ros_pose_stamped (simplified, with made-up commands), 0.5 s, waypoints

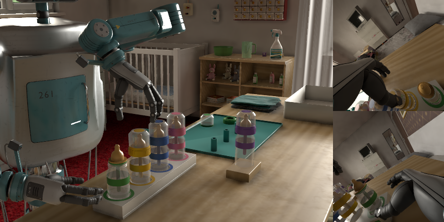R 501 -131 882, 6 96 -26, 100 -6 0, 73, tips 15 3 124, 21 91 126, 4 90 126. L 500 22 1024, 0 0 -100, -83 -56 0, 70, tips 15 -4 125, 21 -90 126, 4 -90 125. Base. Camera 1260 -578 1291, -71 66 -25, 68 73 -1
right_pose: {position: {x: 0.5005, y: -0.1306, z: 0.8821}, orientation: {x: -0.578, y: -0.542, z: -0.443, w: 0.419}}
right_gripper: {position: 0.0729}
right_thumb: {thumb_x: 0.0149, thumb_y: 0.0026, thumb_z: 0.1244}
right_index: {index_x: 0.0208, index_y: 0.0907, index_z: 0.1256}
right_middle: {middle_x: 0.0039, middle_y: 0.0904, middle_z: 0.1256}
left_pose: {position: {x: 0.4997, y: 0.0220, z: 1.0242}, orientation: {x: -0.882, y: 0.471, z: -0.001, w: 0.000}}
left_gripper: {position: 0.0705}
left_thumb: {thumb_x: 0.0152, thumb_y: -0.0042, thumb_z: 0.1245}
left_index: {index_x: 0.0211, index_y: -0.0898, index_z: 0.1256}
left_middle: {middle_x: 0.0039, middle_y: -0.0895, middle_z: 0.1251}
base: {forward: 0.0000, left: 0.0000, turn_left: 0.000}

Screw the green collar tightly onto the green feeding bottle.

right_pose: {position: {x: 0.5052, y: -0.0702, z: 0.8764}, orientation: {x: -0.578, y: -0.542, z: -0.443, w: 0.418}}
right_gripper: {position: 0.0733}
right_thumb: {thumb_x: 0.0148, thumb_y: 0.0028, thumb_z: 0.1245}
right_index: {index_x: 0.0208, index_y: 0.0906, index_z: 0.1257}
right_middle: {middle_x: 0.0040, middle_y: 0.0900, middle_z: 0.1256}
left_pose: {position: {x: 0.4841, y: 0.1487, z: 1.0222}, orientation: {x: -0.906, y: 0.424, z: 0.002, w: 0.001}}
left_gripper: {position: 0.0718}
left_thumb: {thumb_x: 0.0153, thumb_y: -0.0030, thumb_z: 0.1244}
left_index: {index_x: 0.0210, index_y: -0.0905, index_z: 0.1256}
left_middle: {middle_x: 0.0039, middle_y: -0.0895, middle_z: 0.1250}
base: {forward: 0.0001, left: 0.0000, turn_left: 0.000}
